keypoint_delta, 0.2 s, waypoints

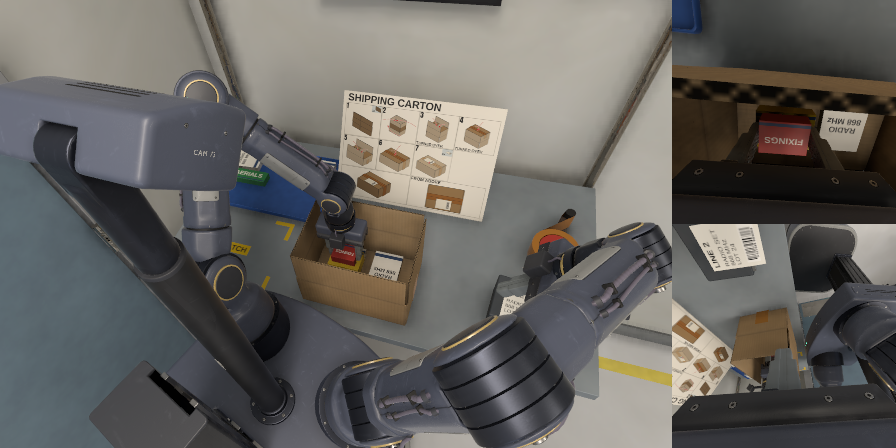R 224 682 355, -51 82 26, -45 0 -89, 0. L -67 890 587, 0 100 0, 95 0 -32, 59. Base. Camera 1832, -8 79 60, 99 10 0

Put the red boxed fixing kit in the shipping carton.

R499500500502500501501500501 L499500500515499495488500505 B500500499
